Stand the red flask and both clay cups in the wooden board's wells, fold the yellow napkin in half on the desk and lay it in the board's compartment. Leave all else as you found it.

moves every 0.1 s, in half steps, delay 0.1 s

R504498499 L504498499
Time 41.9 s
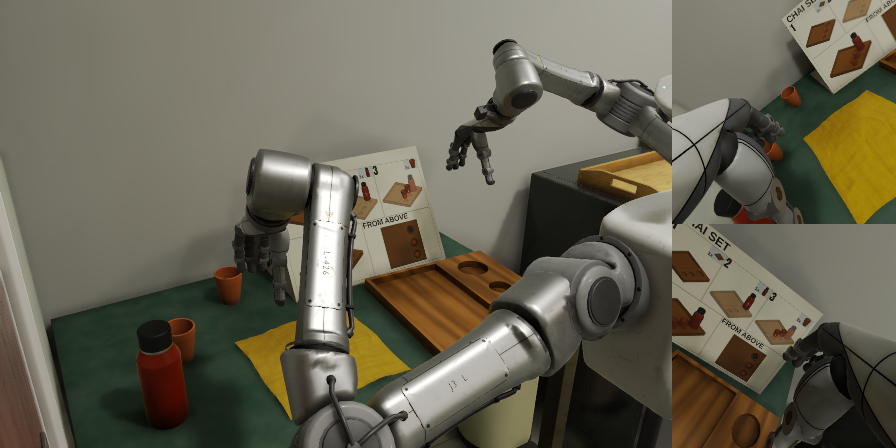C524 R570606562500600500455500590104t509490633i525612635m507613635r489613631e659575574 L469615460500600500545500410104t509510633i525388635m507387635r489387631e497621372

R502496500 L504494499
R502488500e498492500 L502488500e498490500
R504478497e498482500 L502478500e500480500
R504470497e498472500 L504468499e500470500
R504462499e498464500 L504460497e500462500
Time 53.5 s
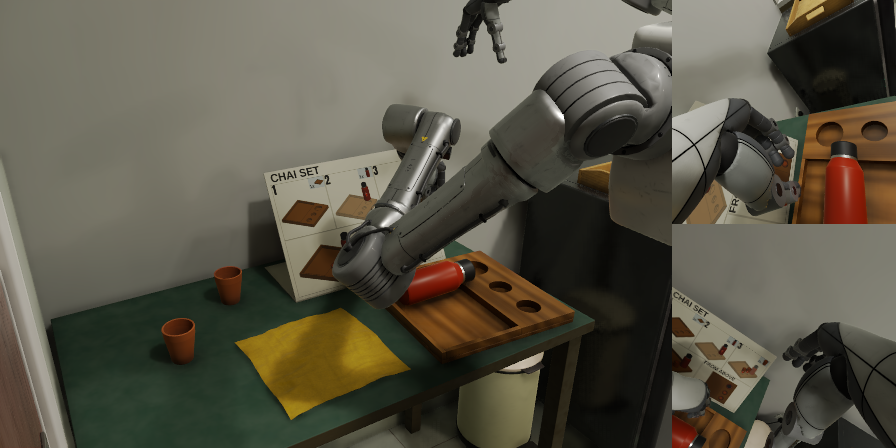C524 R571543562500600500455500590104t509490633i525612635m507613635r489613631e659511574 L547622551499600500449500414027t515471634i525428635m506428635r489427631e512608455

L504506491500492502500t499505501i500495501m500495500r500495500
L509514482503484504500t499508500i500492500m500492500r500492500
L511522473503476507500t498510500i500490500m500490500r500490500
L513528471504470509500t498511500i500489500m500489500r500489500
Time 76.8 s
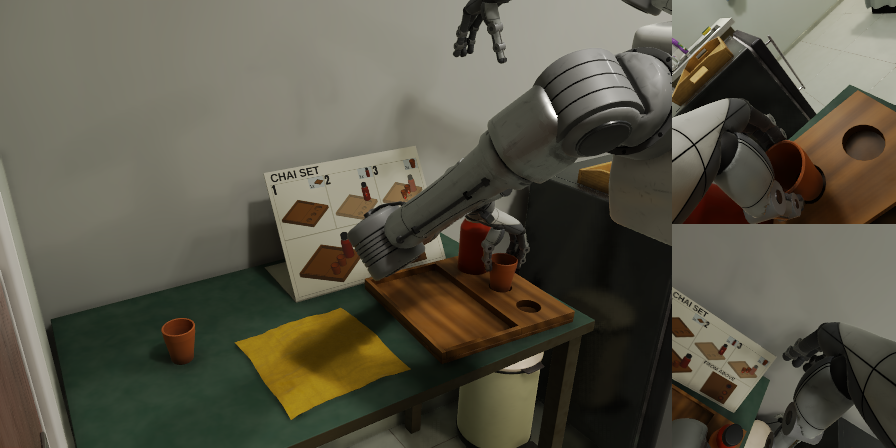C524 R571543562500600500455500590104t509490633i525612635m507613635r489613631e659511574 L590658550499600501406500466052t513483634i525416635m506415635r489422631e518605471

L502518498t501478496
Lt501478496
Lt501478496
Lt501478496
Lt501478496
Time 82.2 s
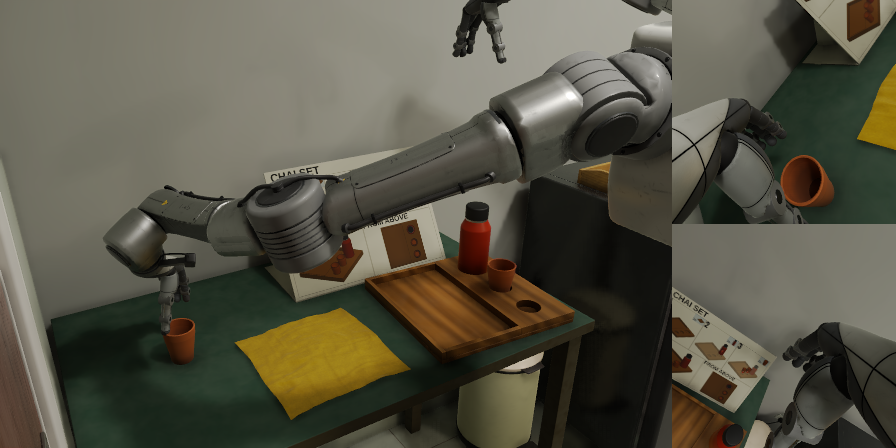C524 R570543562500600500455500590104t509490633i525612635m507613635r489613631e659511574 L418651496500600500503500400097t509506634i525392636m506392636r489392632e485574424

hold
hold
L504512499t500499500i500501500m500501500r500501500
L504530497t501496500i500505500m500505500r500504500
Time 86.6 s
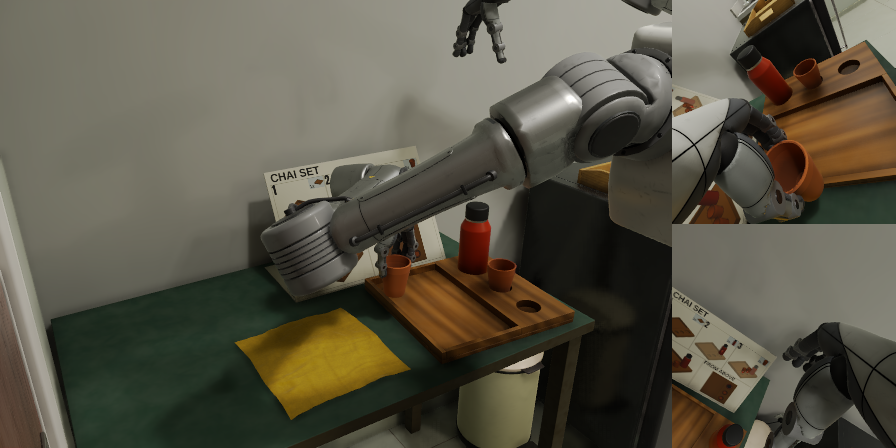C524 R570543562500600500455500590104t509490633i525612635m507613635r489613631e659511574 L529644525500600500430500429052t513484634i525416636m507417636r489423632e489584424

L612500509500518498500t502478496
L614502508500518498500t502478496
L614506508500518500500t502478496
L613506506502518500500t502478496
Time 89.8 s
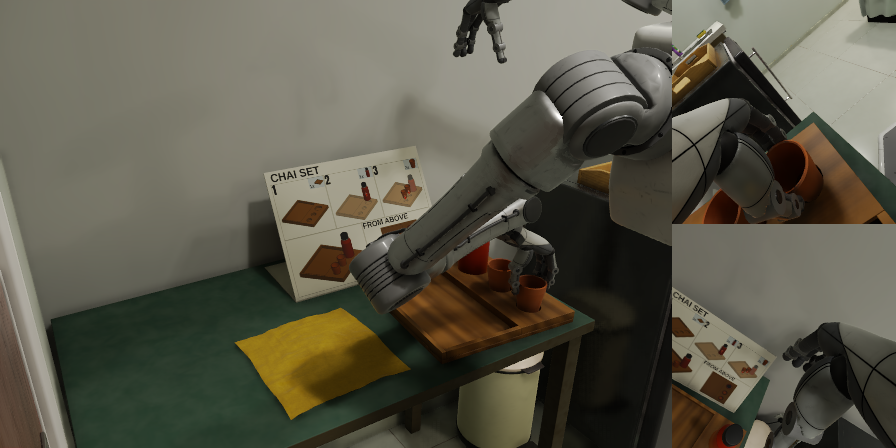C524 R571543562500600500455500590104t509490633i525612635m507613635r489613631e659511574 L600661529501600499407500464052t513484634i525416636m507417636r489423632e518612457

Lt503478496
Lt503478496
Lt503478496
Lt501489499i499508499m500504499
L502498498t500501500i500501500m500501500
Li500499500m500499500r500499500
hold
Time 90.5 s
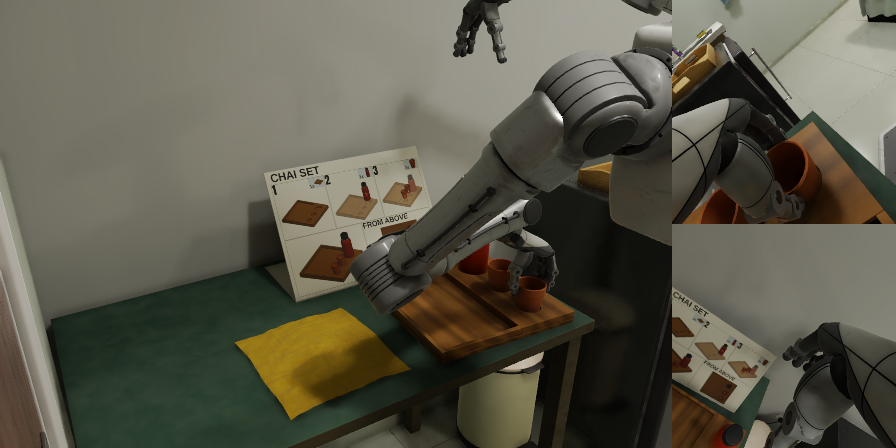C524 R571543562500600500455500590104t509490633i525612635m507613635r489613631e659511574 L600661528501600499407501464054t513486634i525415636m506417636r489423632e518613457

L502488500t500499500i500498500m500498500r500498500e502500502
L502474500t500500499m500498500r500498500
L502460500t499504500i500495500m500495500r500494500
L500450498t499507500i500491500m500492500r500488500
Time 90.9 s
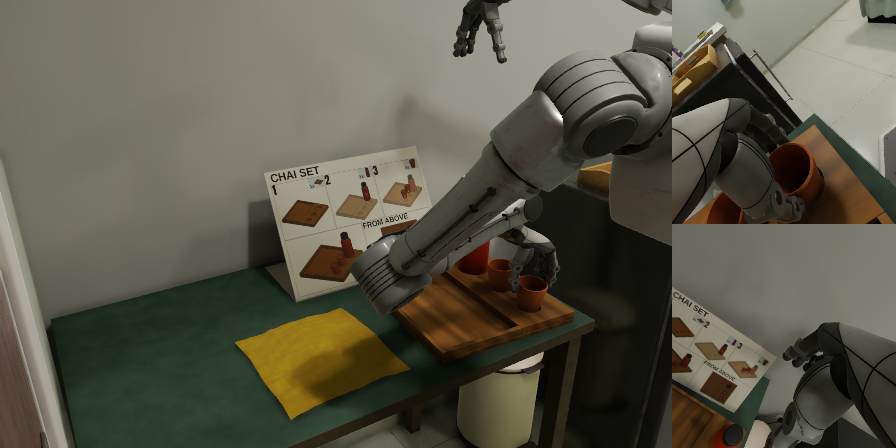C524 R571543562500600500455500590104t509490633i525612635m507613635r489613631e659511574 L600658528501600499407501464058t512487634i525413636m507414636r489420632e518613457

L502450498t498511500i499488499m500490499r500485500
L502460498t498510500i500489500m500489500r500484500
L502472500t499509500i500491500m500489500r500485500
Lt499508500i500492500m500489500r500487499
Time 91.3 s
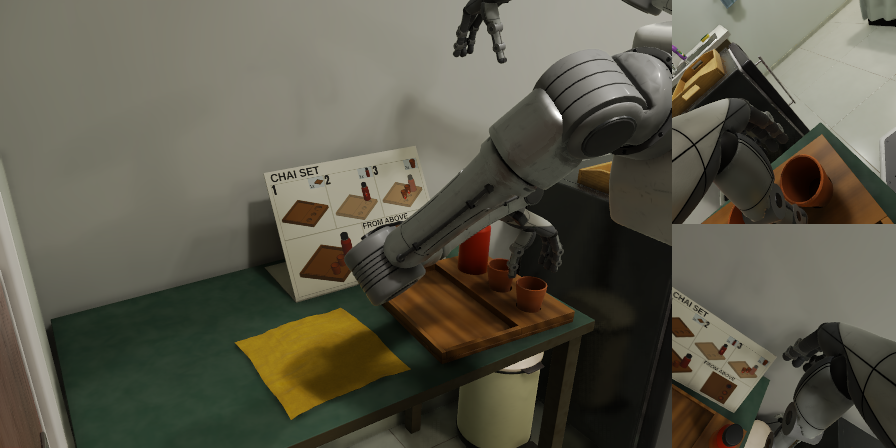C524 R571543562500600500455500590104t509490633i525612635m507613635r489613631e659511574 L600649528501600499407500464082t511499634i525399635m507402636r489403632e516610460

hold
Li500497500
Lt500501500
Lm500499500 B502504504
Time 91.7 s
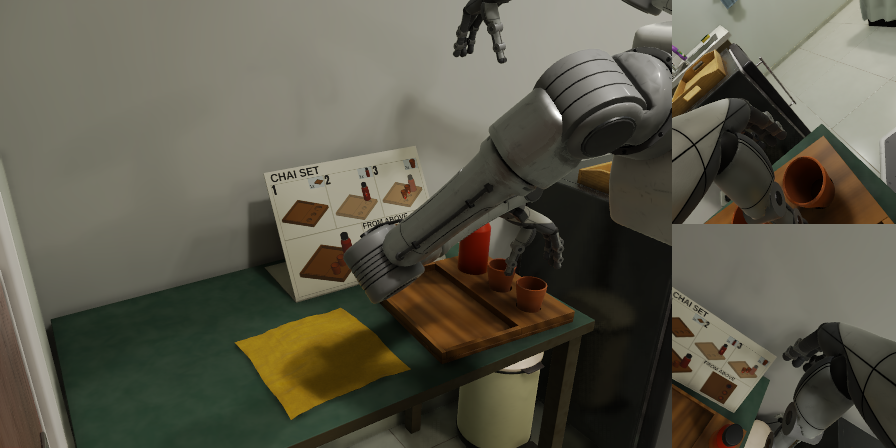C524 R571543562500600500455500590104t509490633i525612635m507613635r489613631e659511574 L600648529501600499407500464096t509505634i525393635m507393635r489392631e516609460

B506515514
B511531526
B515543536
B516547541
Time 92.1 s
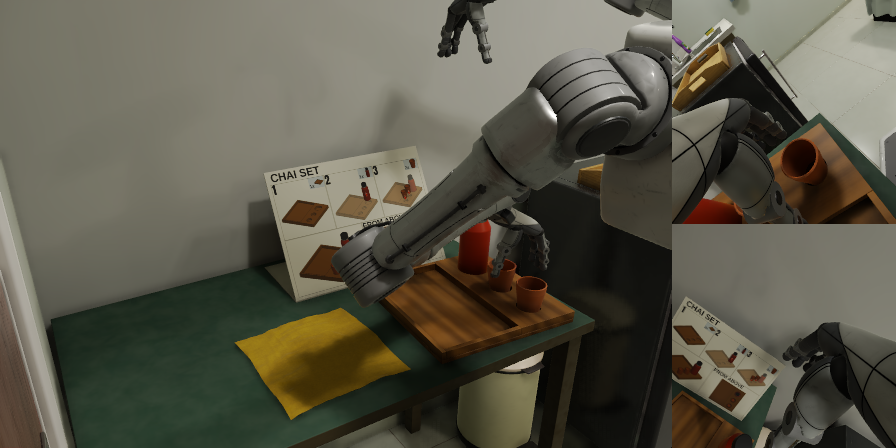C524 R558542558499600499451500587104t509490633i525612635m507613635r489613631e647511574 L588648526500600499408499460097t509505634i525392636m507392635r489392631e509609455

B515544539
B511533529
B506516514
hold
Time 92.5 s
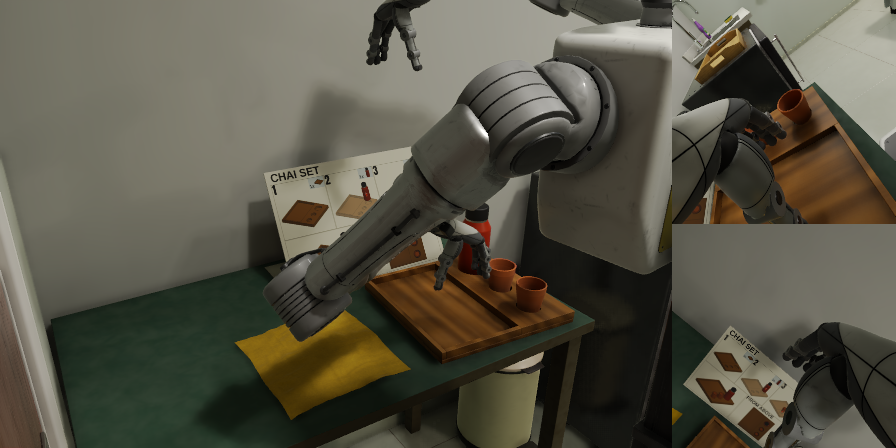C524 R524543545502600500443501582104t509490633i525612635m507613635r489613631e614511572 L559648517502600500413502451097t509505634i525393636m507392635r489392631e489609438

hold
hold
hold
hold
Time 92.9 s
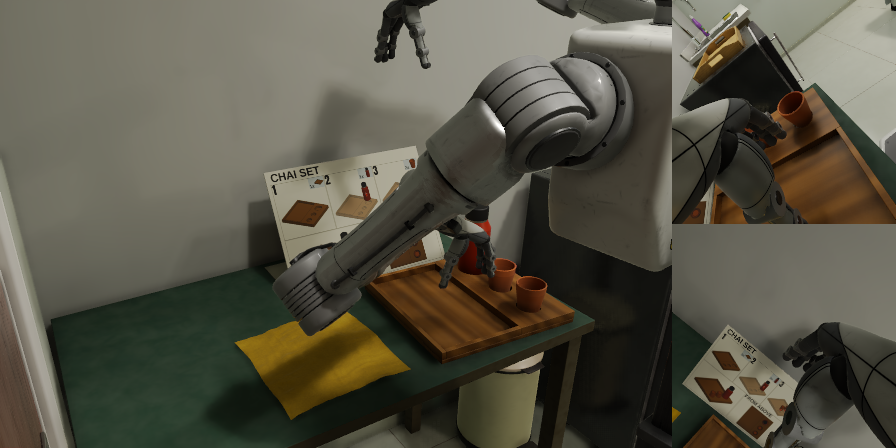C524 R529542547500600500443500582104t509490633i525612635m507613635r489613631e613511572 L563648518500600499413500451097t509505634i525393636m507392635r489392631e488609438

hold
hold
hold
hold
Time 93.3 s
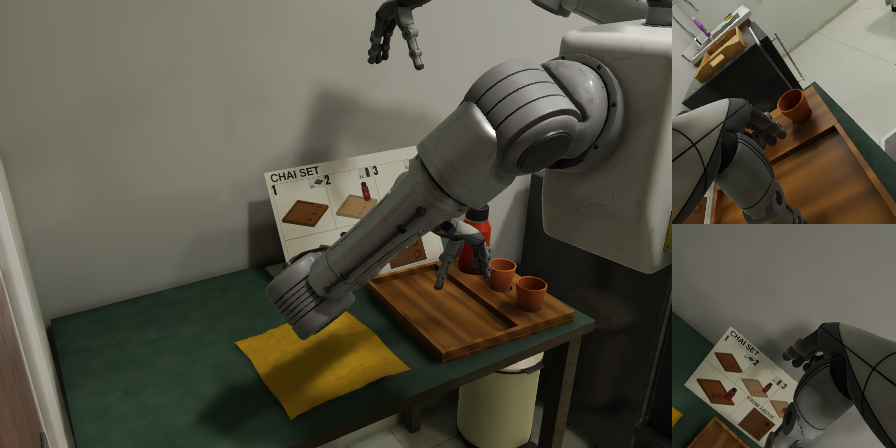C524 R526543546501600500442500582104t509490633i525612635m507613635r489613631e612511572 L561648518501600499413501451097t509505634i525393636m507392635r489392631e488609438

hold
R505514485500492500500t500502501i500498501m500497500r500497500e509498502 L486500489t500497500i500502500m500503500r500504500
R512534467500484500500t501506501i500494501m500494500r500494500e515494503 L469502478t501494500i500506500m500506500r500508500
R521554449502476502500t501509500i500491500m500491500r500491500 L448504465t501491500i500509500m500509500r500510500
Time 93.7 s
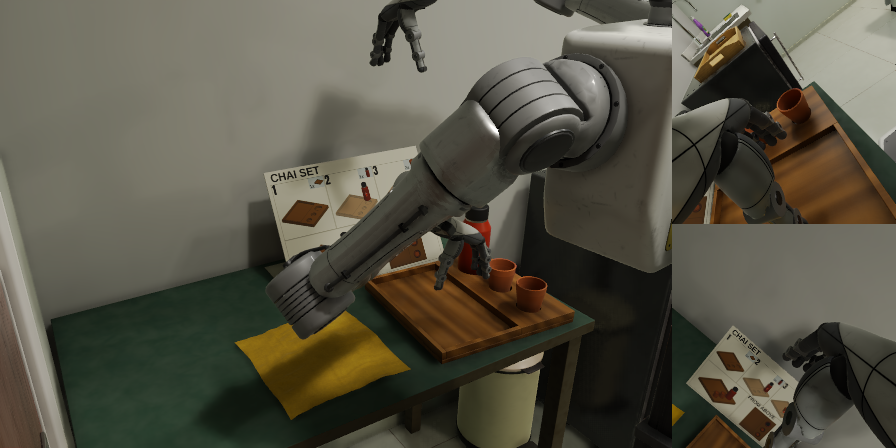C524 R528545545500600500440500580103t509491633i525611635m506611635r489611631e613511572 L559648517501600499413500451094t510504634i525394636m507394635r489394631e487609437

R524568436502470502500t502510500i500492499m500489500r500490500 L433504460502500498500t502490500i500510500m500511500r500511500
R519580431500468500500t502510500m500489500r500489500 L421504462t502489500i500510500m500511500r500511500
R513584430500468500500t502510500i500495499m500489500r500489500 L414504468t502489500i500511500m500511500r500511500
R509586429500466500500t502511500i500493500m500489500r500489500 L411504473500498500500t502489500i500511500m500511500r500511500
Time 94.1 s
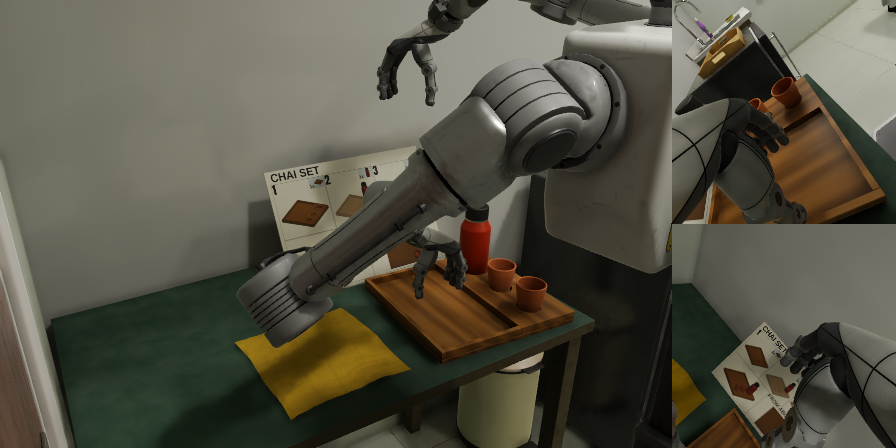C524 R531560532500600501424499565080t511504634i525600635m506598635r489599631e615516574 L545649509502600500413502451069t512491634i525406636m507407635r489408631e479604425

R505586430498466502500t502511500i500490500m500489500r500489500 L410502477t502490500i500511500m500511500r500505500
R499586431498468502500t502511500i500489500m500489500r500489500 L411500483t500496500i500502500m500501500r500503500
R495586432500470502500t501509500i500489500m500495500r500495500 L412500487500500500500t500502500i500501500m500501500
R491588434500470502500t500502500i500495500m500495500r500495500e466568490 L413502493t500501500i500502500m500502500r500503500
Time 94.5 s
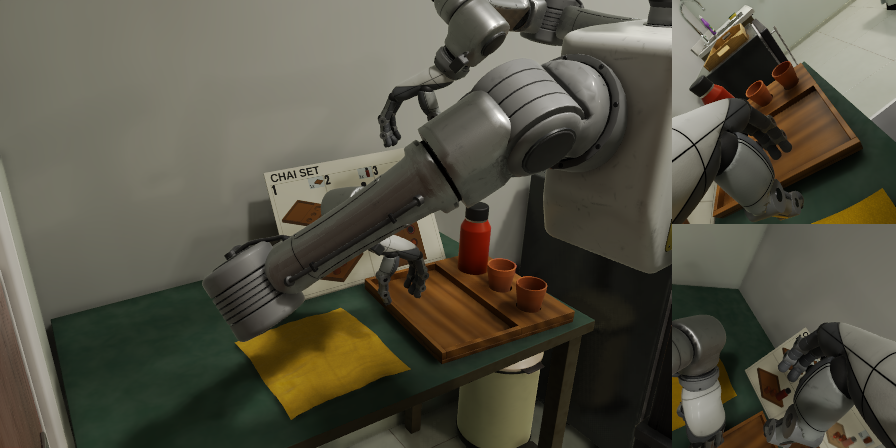C524 R531578517498600502411498545054t513517634i525589635m506585635r489585631e610527574 L526650505502600501413502450049t513482634i525416636m507416635r489416631e471594414

R489588435500470500500t500502500i500495500m500497500e469574490 L414502496500498500500i500501500m500501500
R486588438498470500500i500499500m500499500e470572483 L416502500500498500500t501491499i500505499m500502499
R482588440498472502500t501512498i500492499m500497499 L421504501502500500500t500499500i500502500m500501500
R478590441499472504500t500501500i500498500m500499500 L426506506i500501500m500501500
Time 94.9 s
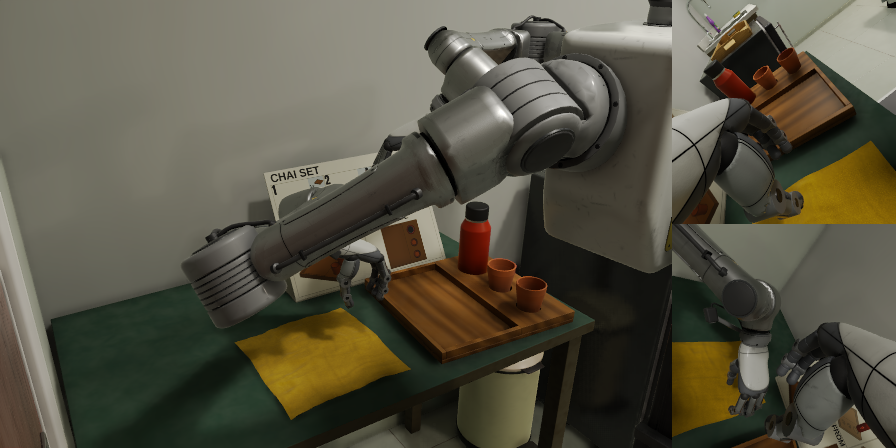C524 R527597504498600501403498525046t514520634i525583635m506582635r489582631e602541570 L507651504503600501414503450045t514479634i525419635m507418635r489418631e466586410

R475590444501472504500t500506500i500496500m500497500 L429506510500500500500t500494500i500504500m500503500
R471592447500474502500t499495501i500501501m500501501 L431508513t500499500i500499500m500501500
R470592449498474502500m500501500 L434510515500498500500t500496500i500502500m500501500
R468592451498474502500m500501500 L440512518t500502500i500498500
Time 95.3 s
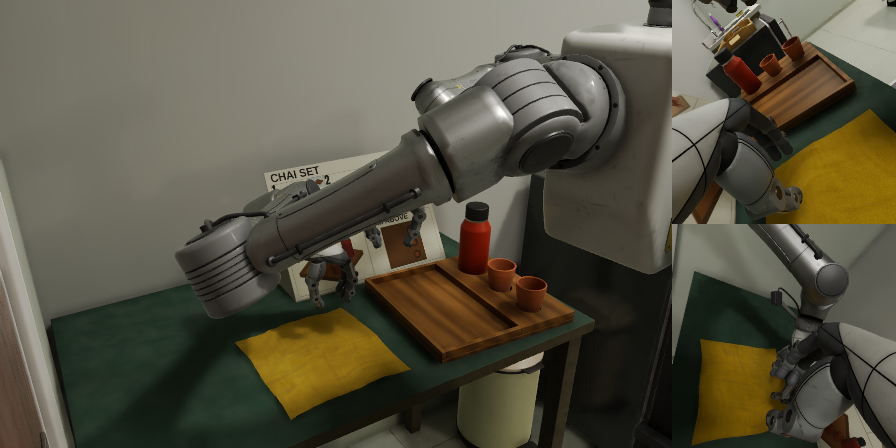C524 R521617492497600501400497505040t514524634i525580635m506580635r489582631e595553565 L492653507504600502414504450041t514477634i525421635m507420635r489418631e465583411

R467592456498474502500e479558467 L445514521
R463592458498474502500e479556463 L452516524500500500500
R462594461498474502500e476552460 L456518525502500500500
R460594463501476504500 L461520528
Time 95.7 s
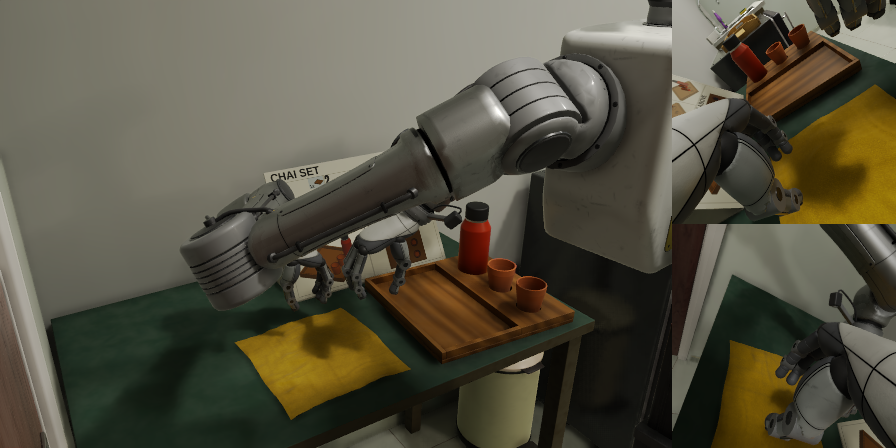C524 R514636482496600499401496486043t514521634i525580636m506581635r489582631e590565558 L480656511505600502414505449043t514478634i525420635m507420635r489418631e465583416

R457592466501476504500 L467522529
R457590470498478502500 L474524532
R460584475498480502500 L479524531
R468564482498484502500 L489518525
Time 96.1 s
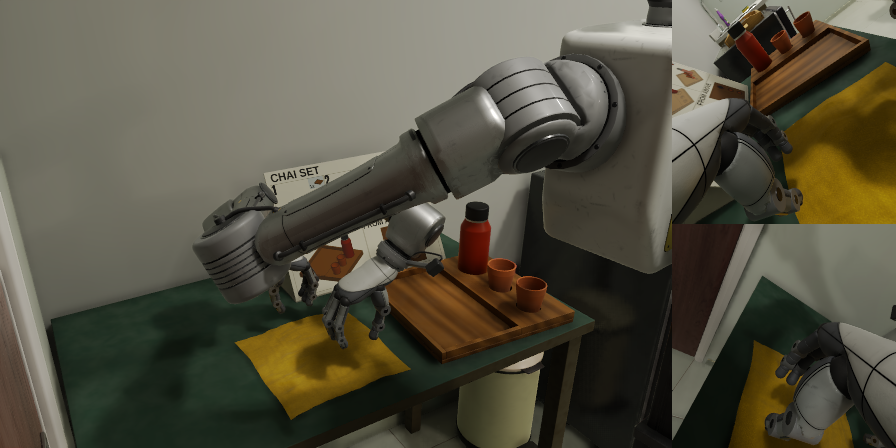C524 R504656475496600498405495469043t514521634i525580636m506581635r489582631e583573548 L473662518505600503414506449043t514479634i525420635m507420635r489418631e467586425

R478542490498488502500 L495512515
R489520496 L497504507
hold
hold
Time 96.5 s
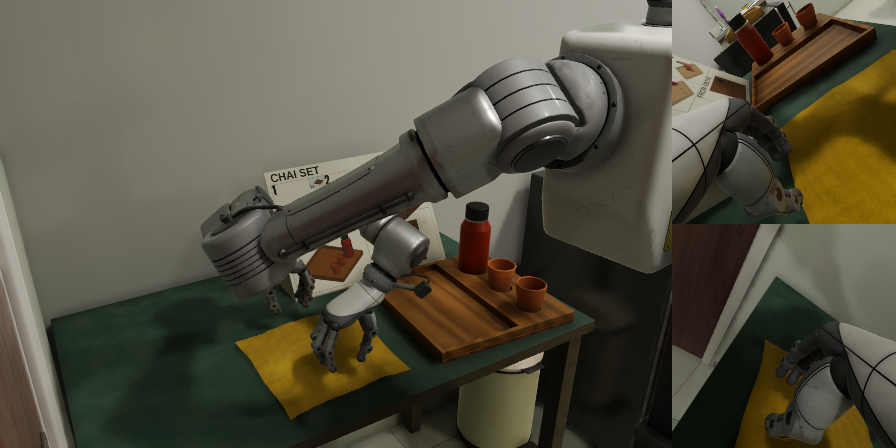C524 R500664472495600498408494462043t514521634i525580636m506581635r489582631e578575541 L471664521505600503414506449043t514479634i525420635m507420635r489418631e468588430

hold
hold
hold
R504498499
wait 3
R502512500 L502512498
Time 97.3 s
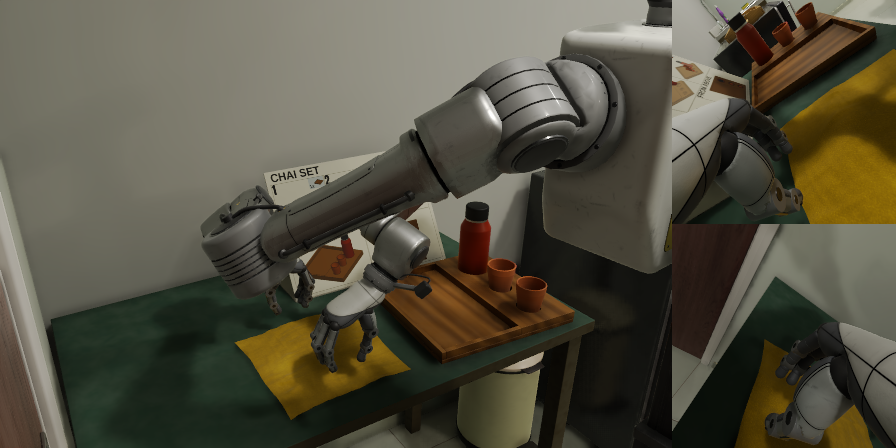C524 R500664473495600497408494462043t514521634i525580636m506581635r489582631e578576541 L471664521505600503414505449043t514479634i525420635m507420635r489418631e468588430

R502528500 L502528498
R500534500 L503536495
R500532502 L503532495
R502528500 L504526497
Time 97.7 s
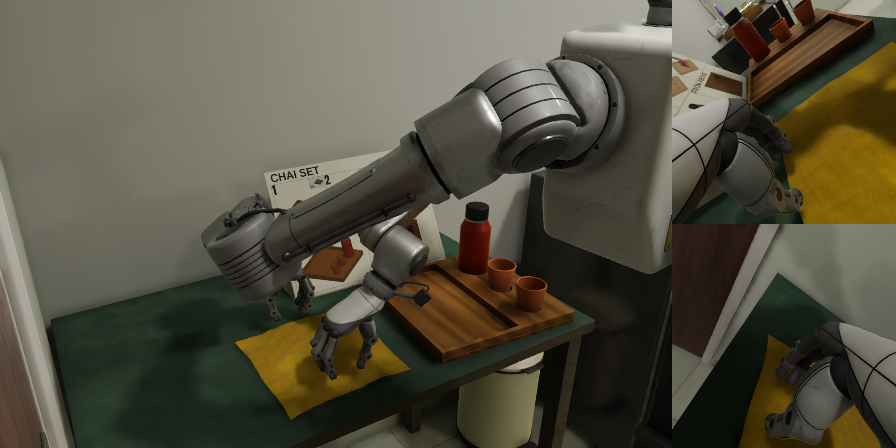C524 R500669473495600497408494462043t514521634i525580636m506581635r489582631e578578539 L471669520505600503414506449043t514479634i525420635m507420635r489418631e470590432

R502522500 L504520499
R502516498 L504516499
R502512498e502514491 L504512501
R499506496e502514491 L507506503
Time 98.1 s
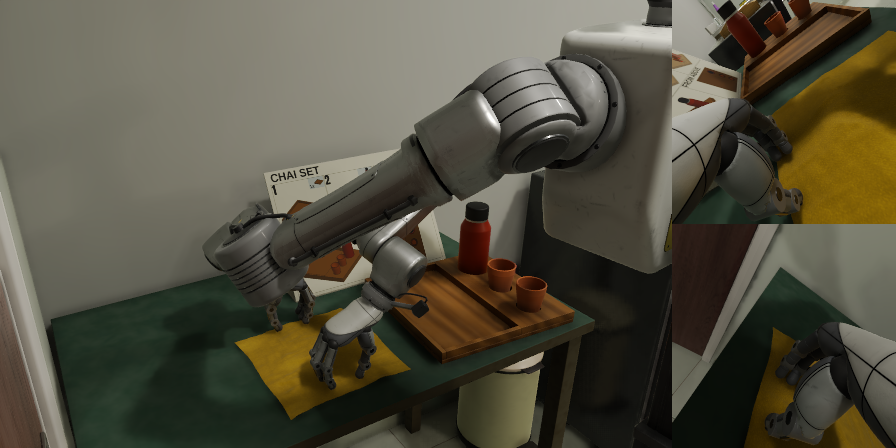C524 R499674473495600497408494462043t514521634i525580636m506581635r489582631e578581537 L471675520505600503414506449043t514479634i525420635m507420635r489418631e472592433

R497500494e502512491 L511500504
R495500495t500501500e502514491 L511500504
R495500495e502514491 L509500504
R495500495e504514491 L509500504
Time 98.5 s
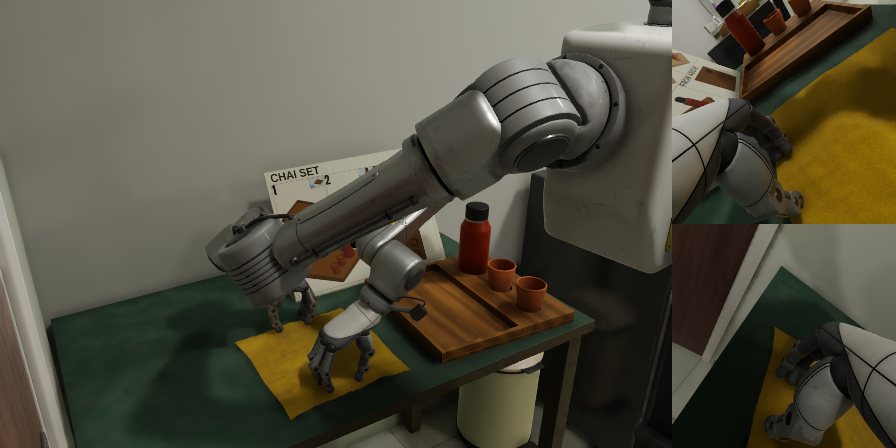C524 R498675472495600498408494462046t513518634i525580636m506581635r489582631e579584535 L472675521504600503414505449046t513482634i525420635m507420635r489418631e472593434

R495500495t501504500e504516491 L511500504502500498500t501496500
R497500494500500502500t501505500e507516493 L511500504
R497500496t501506500e507516493 L511500504t501494500
R495500495e506516491 L511502504
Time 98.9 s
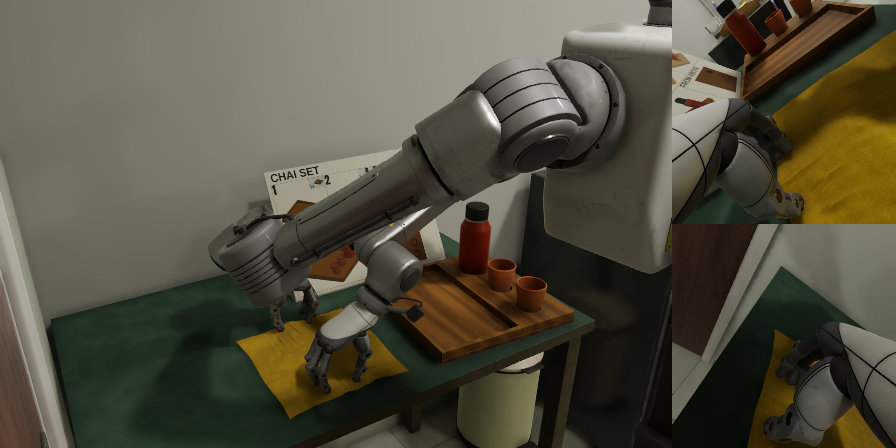C524 R497675471495600498408495462047t513517634i525580636m506581635r489582631e580587534 L473675521505600503414505449047t513483634i525420635m507420635r489418631e473593434

R495500495t501506499e506516491 L511502504t501493500
R495500495t501506499e506518491 L513502504t501492500
R495500497t501506499e504516491 L513502504t502491500
R497500496e500510492 L513502504t502490499
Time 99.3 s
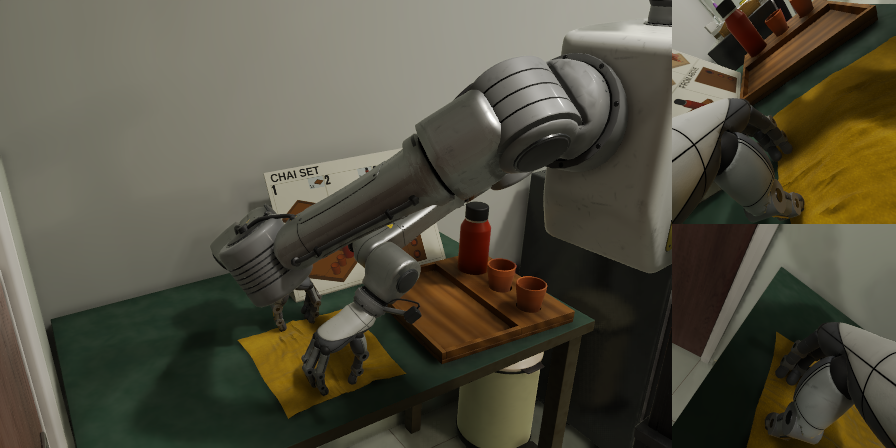C524 R496675470495600498408494462042t514523634i525580636m506581635r489582631e581590532 L474675522504600503414505449048t513483634i525420635m507420635r489418631e473593434

R497500496 L513502506t502489499
R497500496t500502500 L513502506t502489499
R495500495 L511502504
R495500495 L511502502
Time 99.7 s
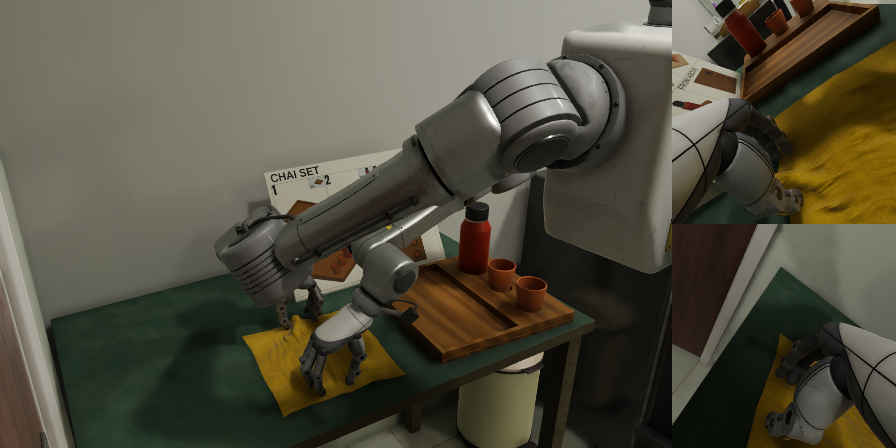C524 R495675470495600498408495462043t514522634i525580636m506581635r489582631e581591531 L476675523504600503414505449043t514478634i525420635m507420635r489418631e473593435

R495500495 L511502502
Lt501495499
L509502502t501495499
Lt501496499
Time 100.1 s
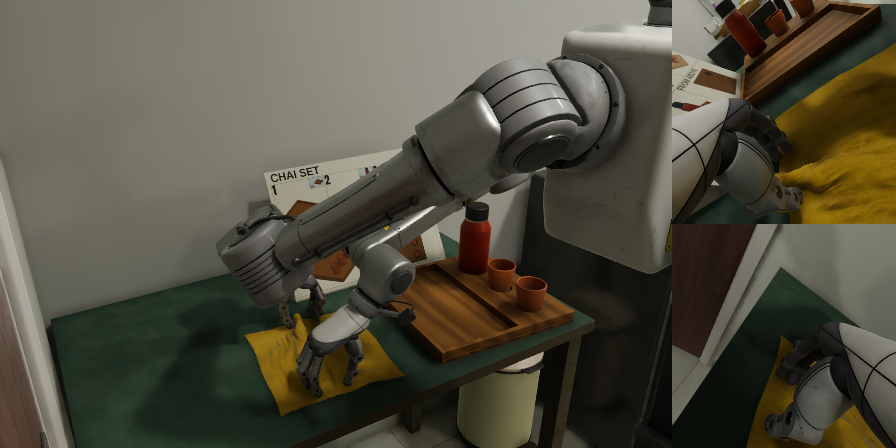C524 R493675469495600498408495462044t514520634i525580636m506581635r489582631e580590530 L476675523504600503414505449041t514477634i525420635m507420635r489418631e473594435

hold
Ri500497500m500498500r500498500 L506502501500500500500t501495500i500502500m500501500r500501500
R502502500502500498500t501506500i500494500m500495500r500495500 L506502501498500502500i500505500m500505500r500504500
R502502498503500493500i500494500m500495500r500495500 L506502501497500507500t501495500
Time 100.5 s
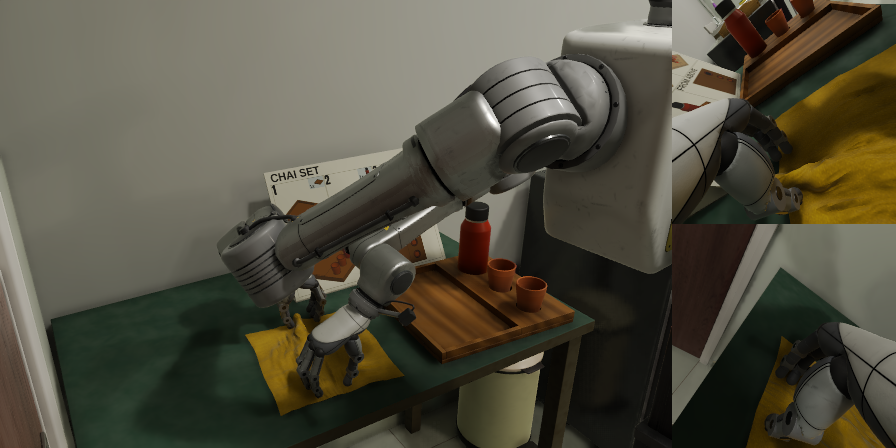C524 R493675469495600498408495462044t514520634i525580636m506580635r489581631e580590530 L477675524504600503414505449042t514478634i525420635m507420635r489419631e473594435

R502502498i500494500m500495500r500495500 Li500505500m500505500r500504500
R502502498500500498500t500500499i500494500m500495500r500495500 Lt501494500i500505500m500505500r500504500
R502502500500500500500i500494500m500495500r500495500 Li500505500m500505500r500504500
Ri500493500m500495500r500495500 Li500505500m500505500r500504500
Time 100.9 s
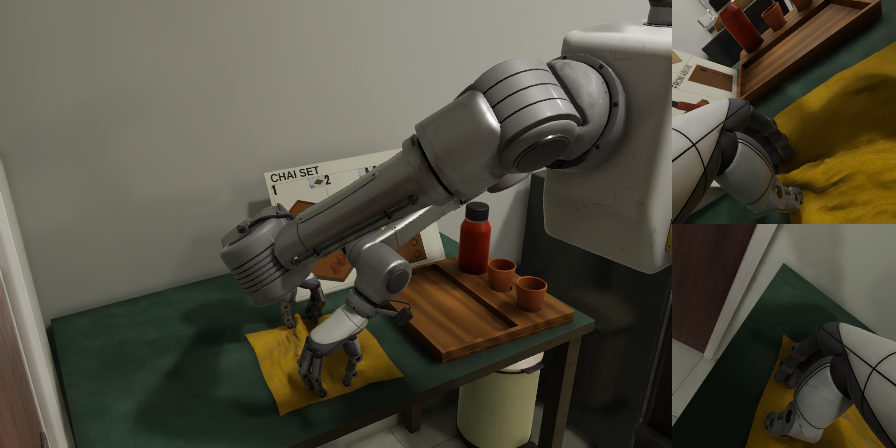C524 R494676469499600499407499462035t514522634i525572636m506574635r489575631e578589529 L477675524501600501414501449035t514477634i525426635m506426635r489423631e473593435

Ri500493499m500495500r500495500 Lt501493499i500505500m500505500r500504500
Rt500500501i500492499m500495500r500495500 Lt501492499i500505500m500505500r500504500
Ri500497499m500495500r500495500 Li500505500m500505500r500504500
Rm500495500r500495500 Li500505500m500505500r500504500
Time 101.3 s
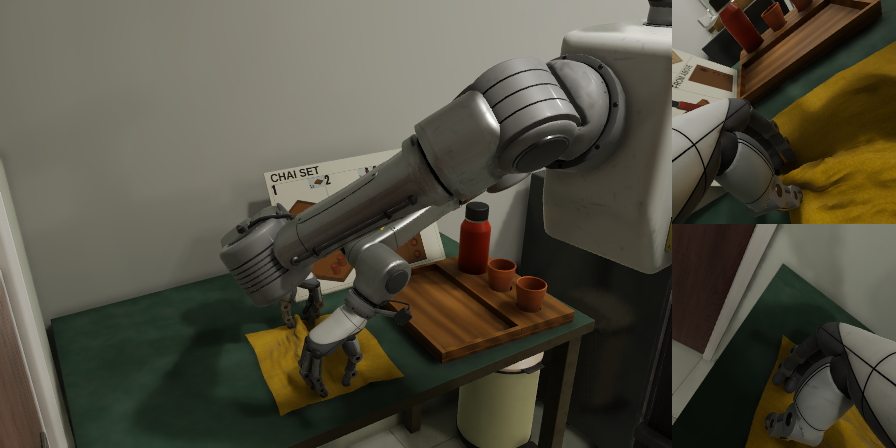C524 R493676469498600499407498462031t514521634i525568636m506568635r489569631e578589529 L477675524501600501414501449027t514476635i525432635m506432635r489429631e473593435

Rm500495500r500495500 Lt501492499i500505500m500505500r500504500
Rm500495500r500495500 Lt501492500i500505500m500505500r500504500
Rm500495500r500495500 Lt501492500i500505500m500505500r500504500
R504500499m500495500r500495500 Lt501492500i500506500m500505500r500504500
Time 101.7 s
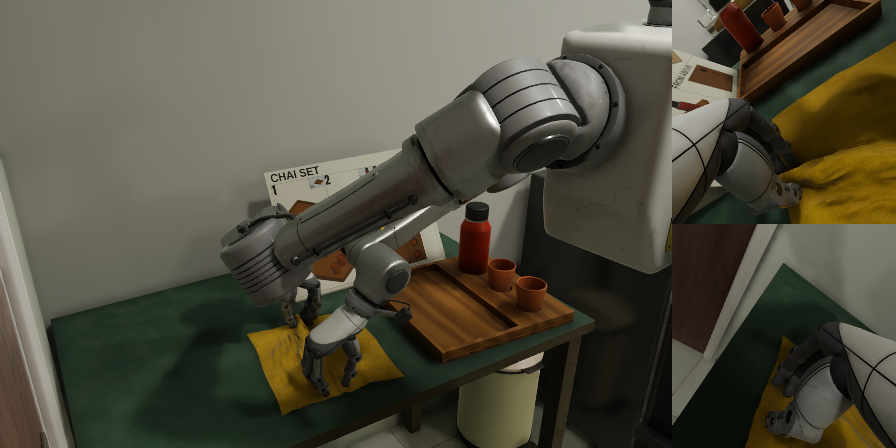C524 R493676469499600499407498462025t514523634i525566635m506562636r489562631e578589529 L477675524501600501414501449019t515473635i525438636m506438635r489434631e473593435

Rm500495500r500495500 Lt502490499i500506500m500505500r500504500
Rm500495500r500495500 Lt502489499i500506499m500505500r500504500
Rm500494500r500494500 Lt502488499i500506499m500505500r500504500
Rt501507499i500498499m500499499r500499500 Lt502488499m500505500r500504500
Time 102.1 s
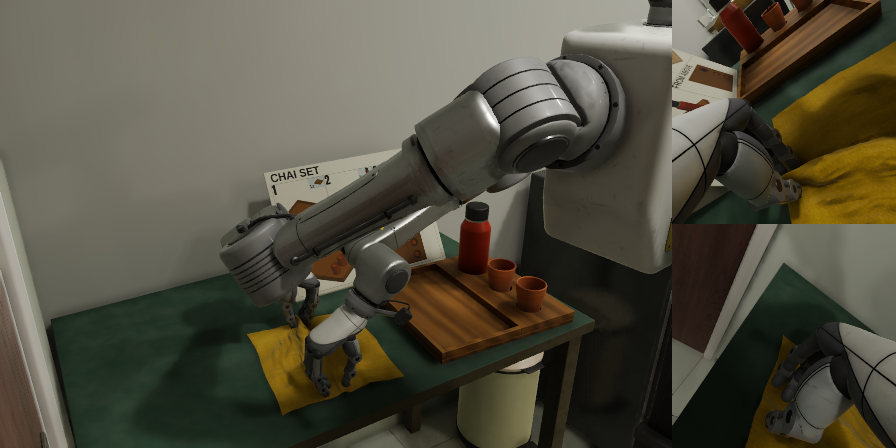C524 R493676469499600500407499462022t514523634i525566635m506556636r489556632e578589529 L477675524501600501414501449009t515470636i525445636m506444635r489438631e473593435

Rt502516497i499493498m500498498 Lt502488499r500504500
Rt502523495i499489497m500496497r500501500 Lt502487499r500504500
Rt502522495i499490497 Lt502487499r500504500
Rt501513496i499492498m500495498r500498500 Lt503486498r500504500
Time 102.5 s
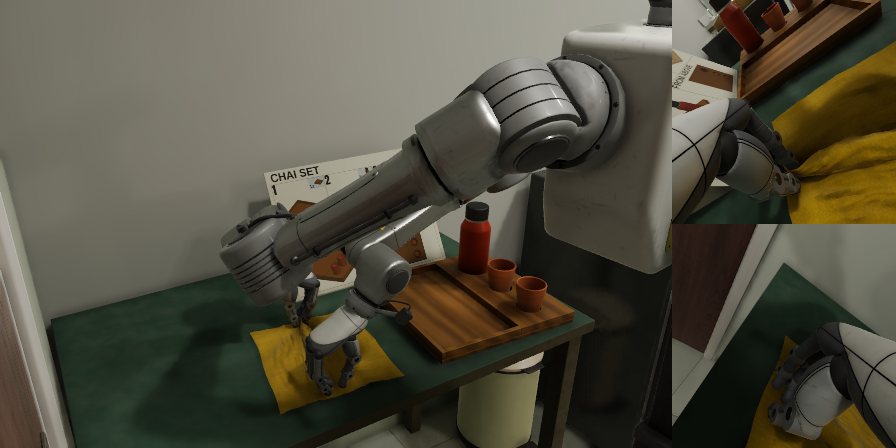C524 R493676469499600500407499462004t516536632i524560634m506552634r489555632e578589529 L477675524500600501414501449001t516466637i525449635m507449636r489443631e473593435

Rt500508498i499495499m499495499r500497500 Lt502485496i499501500m500502499r500504500
Rt500507498i499495499 Lt503477493i498505498m500504498
Rt499493504i501505503m500500502 Lt504471490i497510496m499507496
Rt499496503i501502502 Lt504469489i497510496
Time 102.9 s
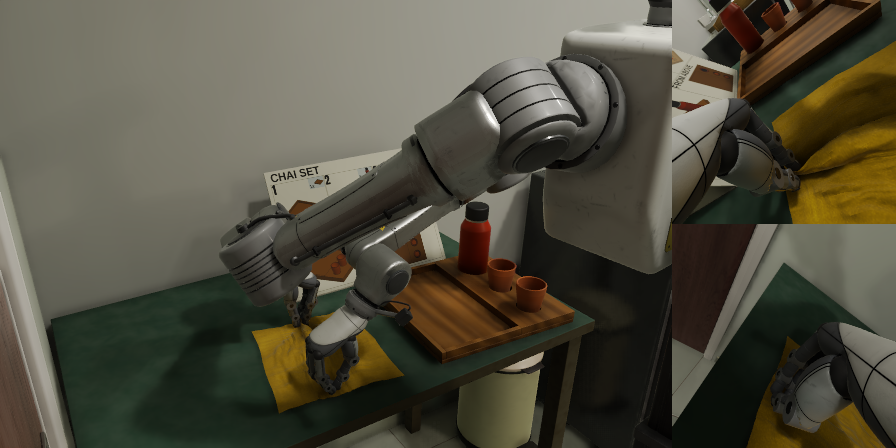C524 R493676469499600499407498462000t518543631i524555633m506549634r489552632e578589529 L477675524501600501414501449000t516463637i525449635m507448636r489448631e473593435

Rt499498503i501500502 Lt504469489
Rt500503501i501497500 Lt504469489
Ri500496500 Lt504470489i497511495
Rt501505500i500495499m500501500 Lt504470489
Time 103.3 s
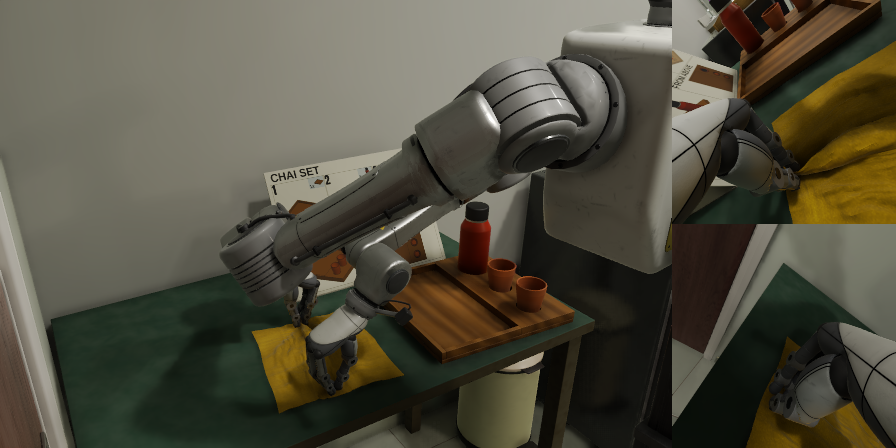C524 R493676469498600499407498462000t517541634i525555635m506550636r489552632e578589529 L477675524501600501414501449000t516462637i524448635m506448636r489448631e473593435

R502494500t501506500 L506496501t504470489
R502486500 L506488499500500498500t504470489
R502478500t501507499 L504478499t504470489
R504474499i499498500m500498499 L502474500t504470489
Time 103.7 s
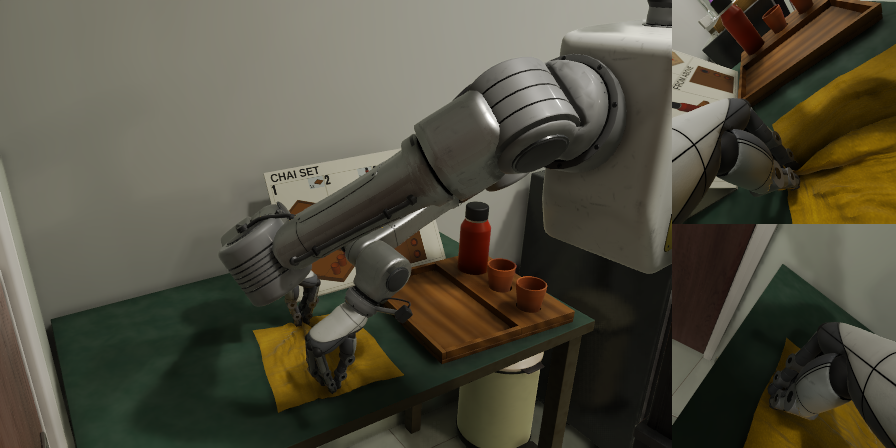C524 R493674469499600499407498462000t517543635i526554635m507552636r489552632e578589530 L477674524501600501414502449000t516461636i524447635m506448636r489448631e473593435

R504478499t501513496i498494498m500496498 L502478500t504471489
Rt502520492i497489495m499493496 Lt504471489
R504496499t500502499i499500500m500503499r500503500 L502494500t504471489
Ri499501500m500503499 Lt504471489
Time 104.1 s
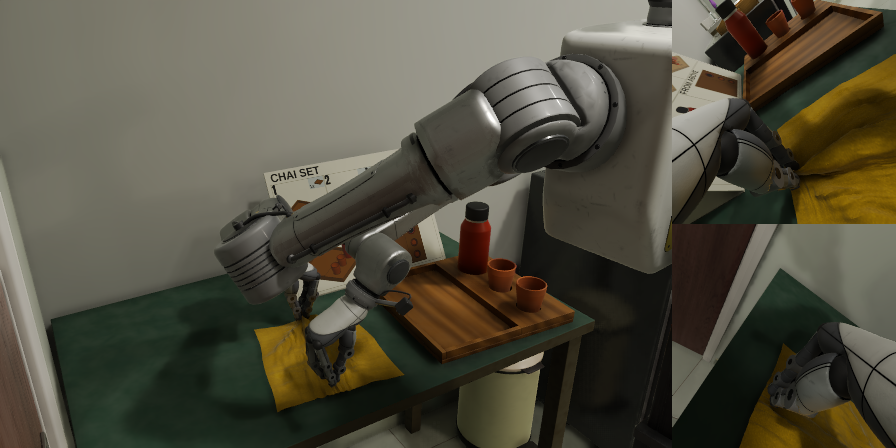C524 R493671469498600499407498462000t518546635i526554636m506552636r489552632e578587531 L477671524501600501414502449000t516461636i524447635m506448636r489448631e472592434

Rr500503500 Lt504471489
Rt500503499i499498499m500500499 Lt504471489
R502492500t500504499m500499500 L504492499t504471489
R502480500i499497499 L504480499t504471489
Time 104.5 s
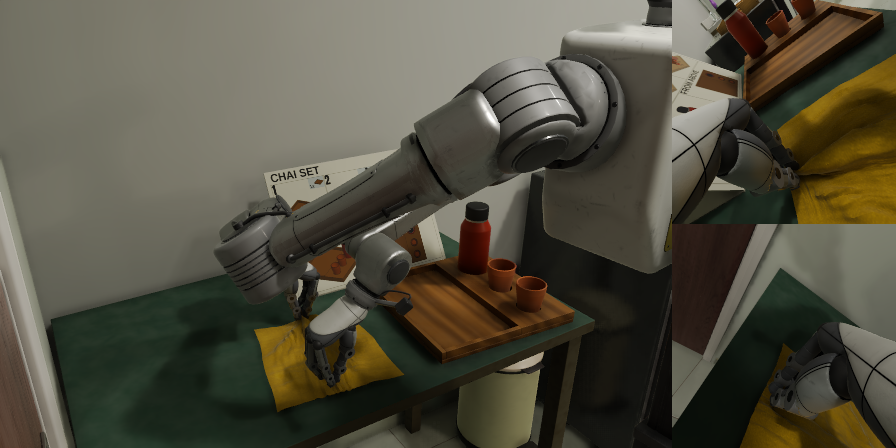C524 R493671469499600499407498462000t518545635i525556636m507555635r489555632e578587531 L477671524502600501414502449000t516461636i524447635m506448636r489448631e471591433

R502474500m500499500 L504474499t504471489
Rt500503499i500497499 L504482499t504471489
L502492498t504471489
R504498499 Lt504471489
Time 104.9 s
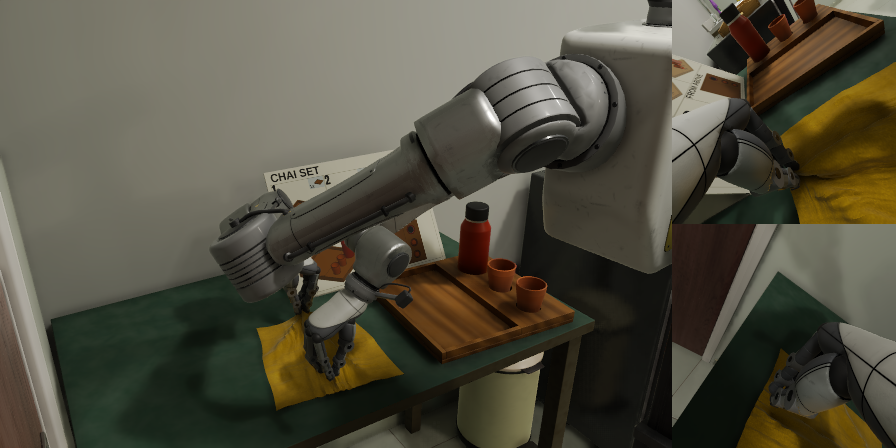C524 R493667469498600499407498462000t518545635i525556636m507555636r489555632e577585533 L477667524501600501414502449000t516461636i524447635m506448636r489448631e470590432

Lt504471489
Lt504471489
L504498499t504471489
Lt504471489
Lt504471489
Lt504471489
Lt504471489
Lt504471489
Lt504471489
Lt504471489
Lt504471489
Lt504471489
Lt504471489
Lt504471489
Lt504471489
Lt504471489
Lt504471489
Lt504471489
Lt504471489
Lt504471489
Lt504471489
Lt504471489
Lt504471489
Lt504471489
Lt504471489
Lt504471489
Lt504471489
Lt504471489
Lt504471489
Lt504471489
Lt504471489
Lt504471489
Lt504471489
Lt504471489
Lt504471489
Lt504471489
Lt504471489
Lt504471489
Lt504471489
Lt504471489
Lt504471489
Lt504471489
Lt504471489
Lt504471489
Ri499498499 Lt504471489
Lt504471489
Lt504471489
Lt504471489
Lt504471489
Lt504471489
Lt504471489
Lt504471489
Lt504471489
Lt504471489
Lt504471489
Lt504471489
Lt504471489
Lt504471489
Lt504471489
Lt504471489
R509506506498500502500t500498500i500502500m500504500r500505500 Lt504471489
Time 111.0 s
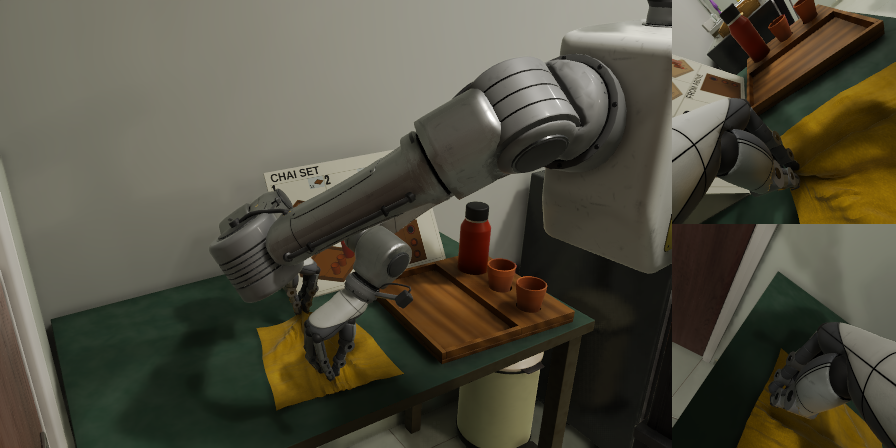C524 R493667469498600499407498462000t518546635i525556636m507555635r489555632e577585533 L477667524502600501414502449000t516461636i524447635m506448636r489448631e470590432

R515516515499500504500t498486500i502513501m500514501r500515501 Lt504471489
R515514515499500504500t497484500i502523501m500519501r500520500 Lt504471489
Rt496478499i500521499m500520500r500521500 Lt504471489
Ri498513499m500513499r500513499 Lt504471489
